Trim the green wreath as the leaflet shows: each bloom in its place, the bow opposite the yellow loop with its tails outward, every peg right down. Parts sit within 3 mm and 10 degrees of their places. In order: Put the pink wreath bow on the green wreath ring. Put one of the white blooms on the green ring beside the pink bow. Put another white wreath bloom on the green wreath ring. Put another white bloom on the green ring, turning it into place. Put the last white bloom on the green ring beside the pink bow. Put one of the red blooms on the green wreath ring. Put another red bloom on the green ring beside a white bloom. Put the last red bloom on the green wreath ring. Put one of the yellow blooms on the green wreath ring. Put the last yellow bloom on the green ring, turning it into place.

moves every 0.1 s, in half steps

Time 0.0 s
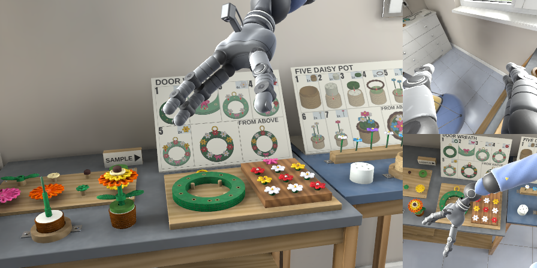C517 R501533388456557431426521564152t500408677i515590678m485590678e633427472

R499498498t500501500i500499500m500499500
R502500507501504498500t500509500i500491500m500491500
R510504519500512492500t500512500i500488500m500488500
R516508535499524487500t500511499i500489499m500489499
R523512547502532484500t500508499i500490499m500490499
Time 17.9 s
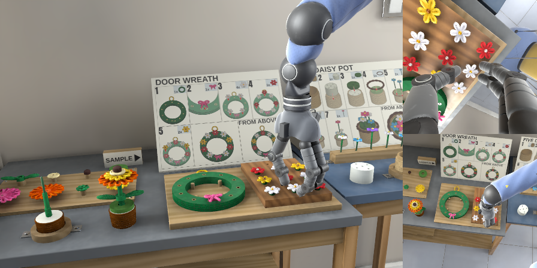C517 R547595445500600499560499420038t500469677i515529678m485530678e631458494

R501504498
R501504498
hold
R499498498
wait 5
Rt500503500i500498500m500497500
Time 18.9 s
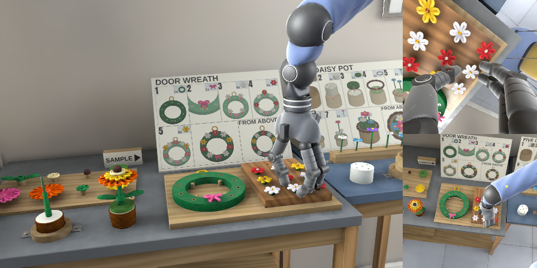C517 R547595445500600499560499420038t500469677i515529678m485530678e630459494

Rt500505500i500496500m500495500
Rt500505500i500496500m500495500
Rt500502500i500496500m500499500
Rt500500499i500496501
Ri500496500
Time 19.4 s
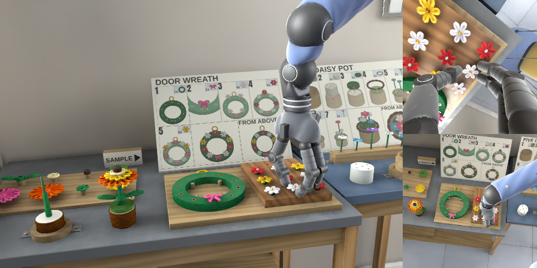C517 R547595445500600499560499420032t500472677i515525678m485527679e630459494

Rt500503499i500500499m500497499
Rt500509498i500497498m500494498
Rt500514496i500493497m500490497
Rm500490497
Ri500492498m500489497
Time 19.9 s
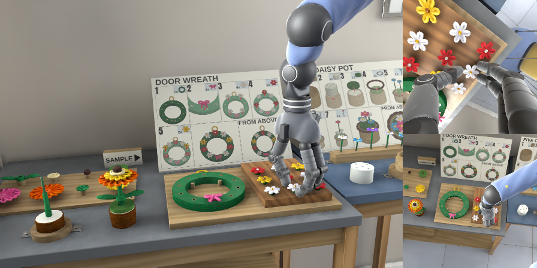C517 R547595445500600499560499420029t500474676i515524677m485527678e630459495

R499490498
R499482498i500491498
R501472496
R501466496m500488497
R492464498t500513496
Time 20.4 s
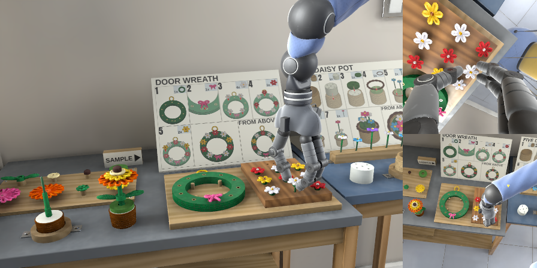C517 R548590444500600499560499420029t500474676i515523678m485526678e632456493

R478464498
R454472494
R432480492e447492480
R411490491e427498477
R401494491e418506474
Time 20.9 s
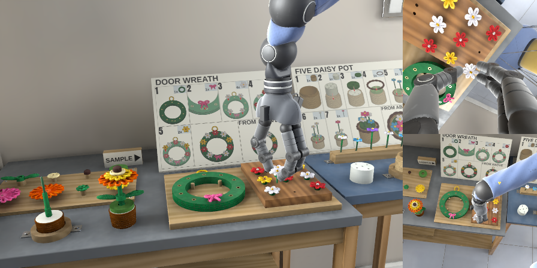C517 R534584444500600499560499420029t500474676i515523678m485526678e622452489

R399500490500498500500e418512474
R401500491
R413500492
R428504491
R452510494
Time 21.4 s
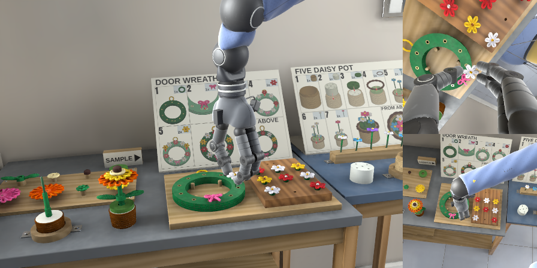C517 R510585442501600499561498421029t500474676i515523678m485526678e603455482

R474516495
R490514497
hold
hold
R501498498
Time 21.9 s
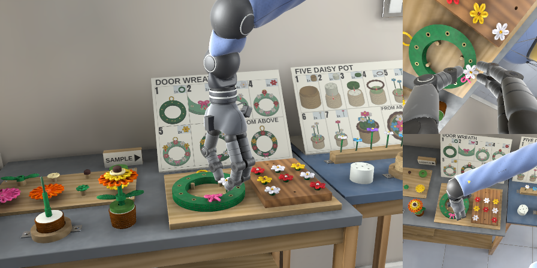C517 R507588441501600499561499421029t500474676i515523678m485526678e599458481

hold
hold
R501500498
R504500501
R505502503
R507504504500498500500
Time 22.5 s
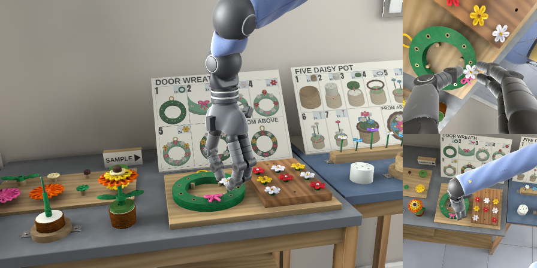C517 R508588442500600499561499421029t500474676i515523678m485526678e600458482

R507504504
R507504504500498500500
R505504503
R504506501e497500497
R501506498e495500497
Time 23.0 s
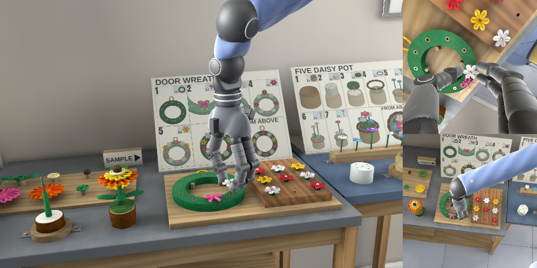C517 R509590443500600499562499422029t500474676i515523678m485526678e602458483

R499506498e494508500
R499504498
R501504498
R501506498
R499508498
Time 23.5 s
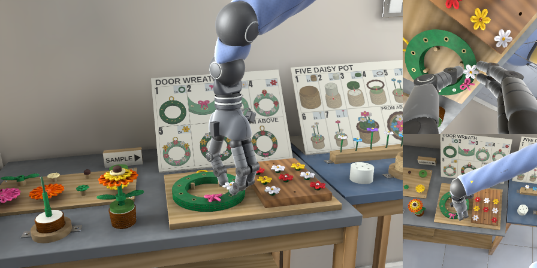C517 R509592444500600499562499422029t500474676i515523678m485526678e601459483

R499510496
R499510496
R501510498
R501510498
R499510498
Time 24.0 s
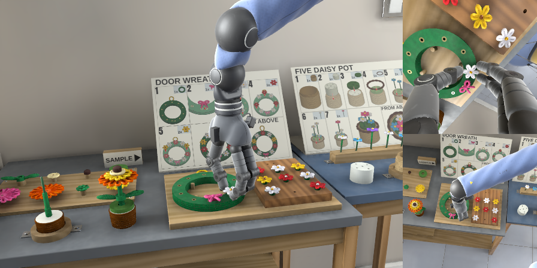C517 R509595443500600499562499422029t500474676i515523678m485526678e600461484

hold
R499498498t500512496i500490496m500488496
hold
hold
hold
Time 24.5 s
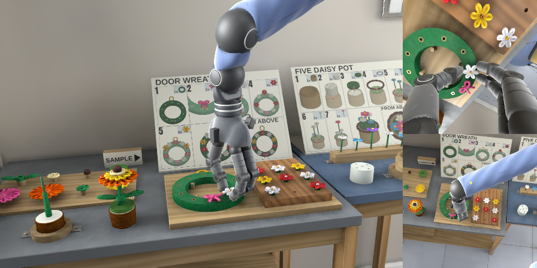C517 R509595443500600499562499422028t500474676i515523677m485526678e600462484

Ri500492498
hold
Rt500512497
Rt500506499i500496499m500495499
Rt500499500i500500499m500500501
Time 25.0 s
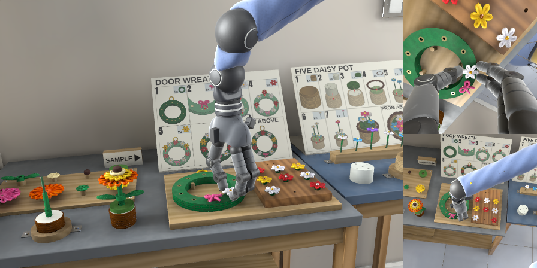C517 R509595443500600499562499422029t500473677i515523677m485526678e600462484

Rt500499500i500501500m500502500
Rt500497500i500503500m500503500
Ri500502500
hold
Ri500502500
Ri500503501
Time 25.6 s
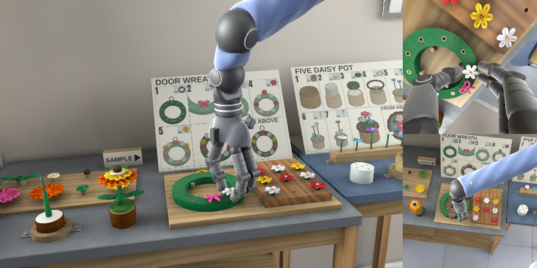C517 R509595443500600499562499422036t500470677i515527677m485530678e600462484

R501488498
R501474498t500499500
R515464498502498499500i500501500
R538464496501494498500
R563472496500492500500
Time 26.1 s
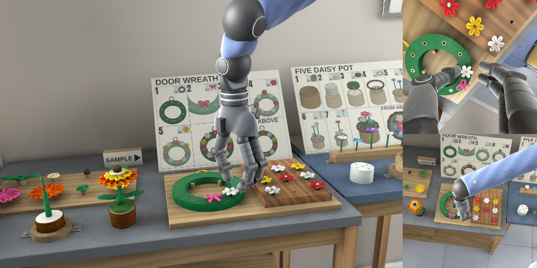C517 R515589443501600499564499423038t500469677i515529678m485530678e604457484

R582484496500492500500
R584496495501492498500e559486520
R576502495501494498500e550490515
R550506497501496498500
R528512497
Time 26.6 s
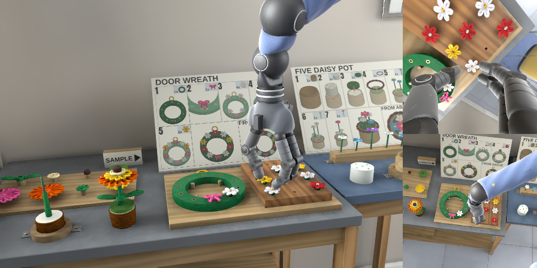C517 R533589443500600500568500427038t500469677i515529678m485530678e619454488

R511512497501498498500
R503506497
hold
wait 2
R499500498
R499504498
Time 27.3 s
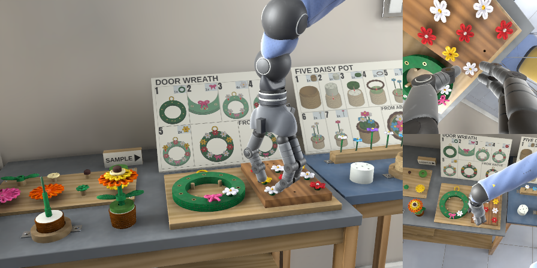C517 R534590443501600500569500427038t500469677i515529678m485530678e619455489

R497508497498500501500
R499510496
R499510498
R499510498
R499510498
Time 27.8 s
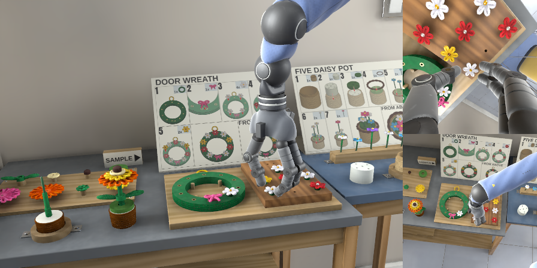C517 R533593442500600499569499427038t500469677i515529678m485530678e618458490

R501508498
R501506498
R501506498
R499506498
R499498498
